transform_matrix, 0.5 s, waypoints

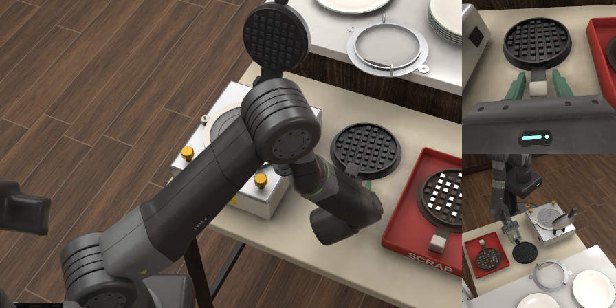R 417 -472 775, 80 -25 -54, -30 -95 0, 49. Base. Camera -493 -367 2047, 61 11 -78, 6 -99 -9
matrix: 0.518 -0.300 0.801 0.417 -0.162 -0.954 -0.253 -0.472 0.840 0.001 -0.542 0.775; gripper: 0.049
base: 0.000 0.000 0.000

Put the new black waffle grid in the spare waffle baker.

matrix: 0.519 -0.301 0.800 0.417 -0.165 -0.953 -0.252 -0.472 0.839 -0.001 -0.545 0.778; gripper: 0.000
